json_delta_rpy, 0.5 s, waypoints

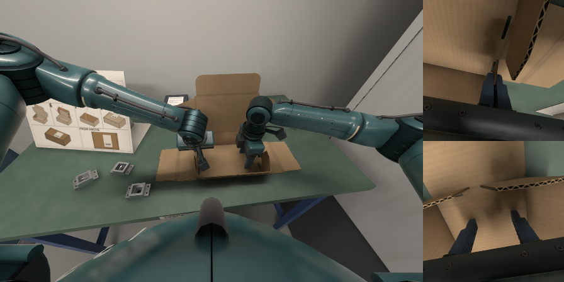R 431 -124 25, 2 1 -100, -99 -11 -2, 60. L 457 54 47, 45 5 -89, -11 99 0, 3. Base. Head 0 46. Camera 110 0 444, 70 0 -72, 0 -100 0

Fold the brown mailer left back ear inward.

{"right": {"position": {"x": -8.3, "y": -13.7, "z": 80.0}, "rotation": {"roll": 0.8, "pitch": -6.7, "yaw": -1.4}, "grip": 0.46}, "left": {"position": {"x": 0.1, "y": 0.0, "z": -6.1}, "rotation": {"roll": 0.0, "pitch": 1.2, "yaw": -0.1}, "grip": 0.04}}
